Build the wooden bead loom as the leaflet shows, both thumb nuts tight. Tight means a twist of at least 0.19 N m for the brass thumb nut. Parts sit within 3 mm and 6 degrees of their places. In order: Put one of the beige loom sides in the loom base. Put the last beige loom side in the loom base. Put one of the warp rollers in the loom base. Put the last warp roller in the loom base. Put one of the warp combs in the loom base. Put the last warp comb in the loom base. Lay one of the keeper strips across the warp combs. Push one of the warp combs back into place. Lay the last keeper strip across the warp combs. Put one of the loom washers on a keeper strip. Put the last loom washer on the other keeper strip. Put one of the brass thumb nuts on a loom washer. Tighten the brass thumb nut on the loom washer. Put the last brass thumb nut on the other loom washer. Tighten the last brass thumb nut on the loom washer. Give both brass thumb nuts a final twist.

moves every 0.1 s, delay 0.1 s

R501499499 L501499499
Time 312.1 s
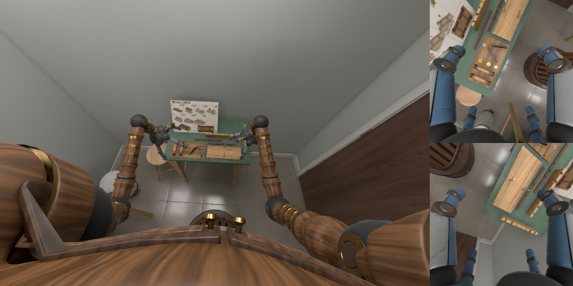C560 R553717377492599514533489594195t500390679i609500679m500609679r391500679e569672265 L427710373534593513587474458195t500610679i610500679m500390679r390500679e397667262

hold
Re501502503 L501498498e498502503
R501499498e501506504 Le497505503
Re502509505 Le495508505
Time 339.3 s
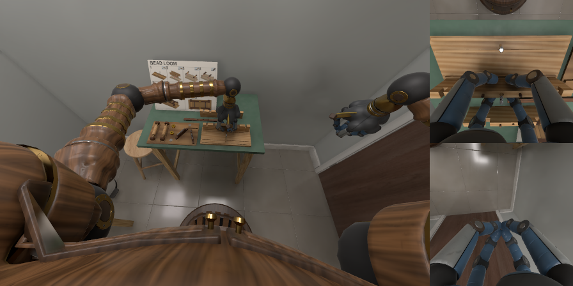C560 R641631343518595525570469564005t500487678i511500679m500512678r488500678e671584232 L516671380498600501425500434034t500528677i526501677m500474677r474500677e416595352

L498455502e501476506
L496453514503500498500t500501501m500497501r497500501e496474505
L493459528505500496500e493478503
L489476543504500497500r498500500e497486502
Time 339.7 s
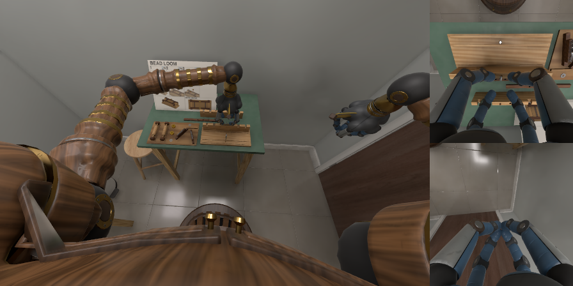C560 R640631343518595525570469564005t500487678i511500679m500512678r488500678e671584232 L515653385500600505425503434046t500533679i533500678m500468679r468500679e413585353

L487493552m500499500e504493502
L488512549498500500500e514502503
L491526540496500502500e521509503
L494532525496500502500e521514502
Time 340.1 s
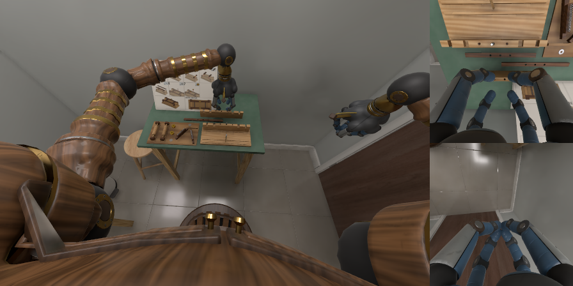C560 R641631343518595525570469564005t500487678i511500679m500512678r488500678e671584232 L510653405502600503425503434047t500533679i533500678m500467679r466500679e418584354

L496530511497500501500e514514500
L498523503e508511499
L499515499
L499509499
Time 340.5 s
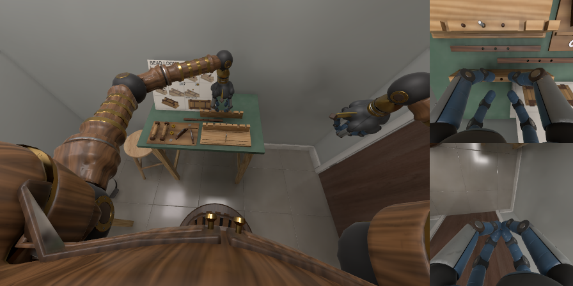C560 R640631343518595525570469564005t500487678i511500679m500512678r488500678e671584232 L509664410500600499425499434047t500533679i533500678m500467679r466500679e421589354

L499505499
L499502499
L499501499
hold
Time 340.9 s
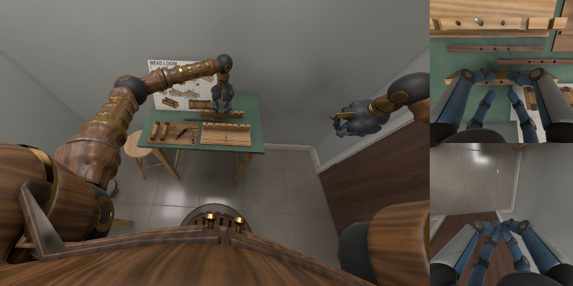C560 R641631343518595525570469564005t500487678i511500679m500512678r488500678e671584232 L509667410500600500425500434047t500533679i533500678m500467679r466500679e421590354

hold
hold
L499506498
L499514498
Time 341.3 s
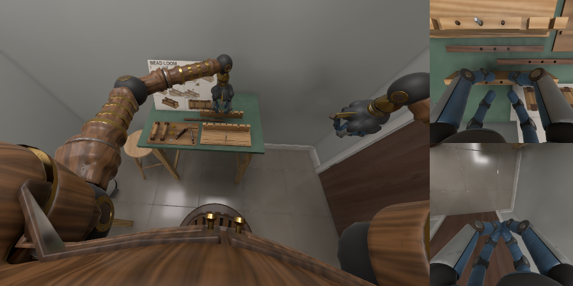C560 R641631343518595525570469564005t500487678i511500679m500512678r488500678e671584232 L509668410500600500425500434047t500533679i533500678m500467679r466500679e421591354

L499518499500499500500
L499518499
L500514498501500500500
L499509498
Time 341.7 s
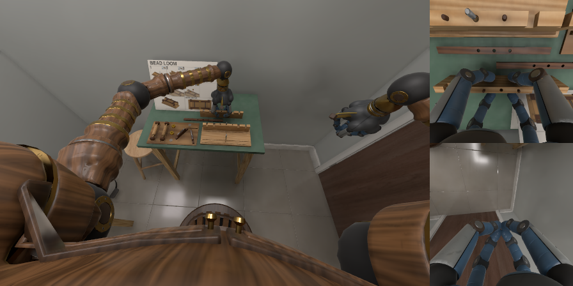C560 R641631343518595525570469564005t500487678i511500679m500512678r488500678e671584232 L509676410500600500426500433047t500533679i533500678m500467679r466500679e422595353

hold
L499500499
hold
hold
Lt500497500i499500500m500503500r502500500
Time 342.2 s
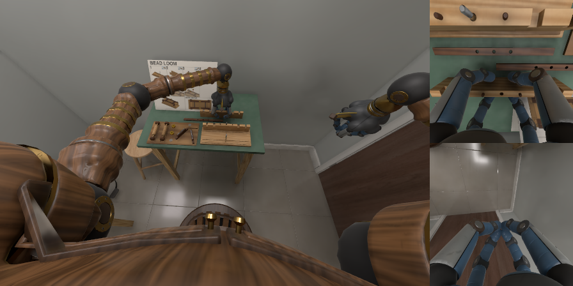C560 R641631343518595525570469564005t500487678i511500679m500512678r488500678e671584232 L509677410500600500426500433047t500533679i533500678m500467679r466500679e422596353

Lt500492500i493500500m500508500r508500500
Lt500488500i489500500m500512500r511500500
Lt500489500i489500500m500512500r512500500
Lt500495500i495500500m500506500r505500500
Lt500502499m500500499r500500499
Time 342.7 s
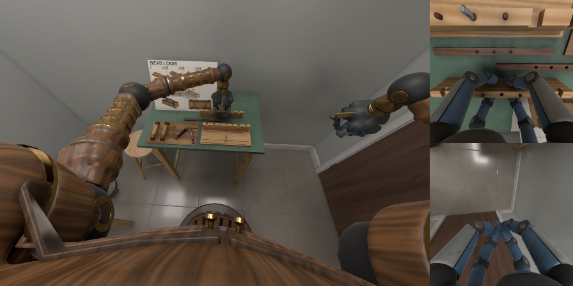C560 R641631343518595525570469564005t500487678i511500679m500512678r488500678e671584232 L509677410500600500426500433025t500522680i523500679m499477680r476500679e422596353

Lt500496498i496499498m501506497r505501498
Lt500492497i492499496m501510495r509501496
L499497499t500489496i489499494m501513494r512501494e503495502
L499489499m502511494
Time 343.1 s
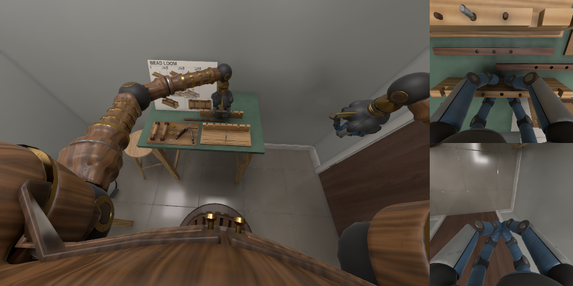C560 R641631343518595525570469564005t500487678i511500679m500512678r488500678e671584232 L509677410500600500426500433023t500522679i522501679m499479679r478499679e422596353

L499478499501500500500t500492496r510504495
L499464495504500499500i492497496r510505495
L500452490508500498500i492496496m504509495r510506495e482479501
L500447480512500498500e477476500
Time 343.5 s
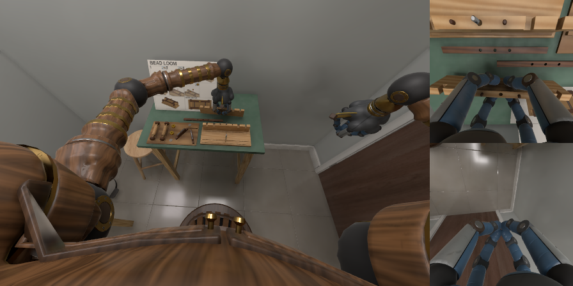C560 R640631343518595525570469564005t500487678i511500679m500512678r488500678e671584232 L509668409500600503426502433019t500520679i520502677m498480678r479497678e419591353

L502448468514500498500e476479498
L503457457509500498500e482483498
L504467449502500499500i492495496r510507495e491489499
L506480443496500500500e501494501
